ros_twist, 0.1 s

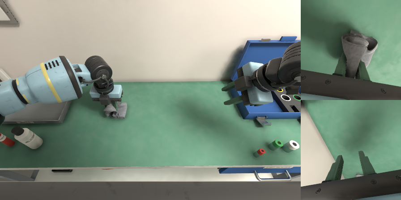R 464 -260 1026, 37 25 -90, -92 -1 -38, 38. L 516 164 884, -1 -2 -100, -4 -100 2, 19. Base. Head 0 50. Camera 142 0 1393, 64 0 -77, 0 -100 0

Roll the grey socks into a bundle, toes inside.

right_twist: {linear: {x: 0.000, y: 0.000, z: 0.000}, angular: {x: 0.00, y: 0.00, z: 0.00}}
right_gripper: {position: 0.038}
left_twist: {linear: {x: 0.022, y: -0.014, z: 0.196}, angular: {x: 0.07, y: -0.01, z: 0.09}}
left_gripper: {position: 0.016}
cmd_vel: {linear: {x: 0.000, y: 0.000}, angular: {z: 0.00}}
head: {pan: 0.00, tilt: 0.00}
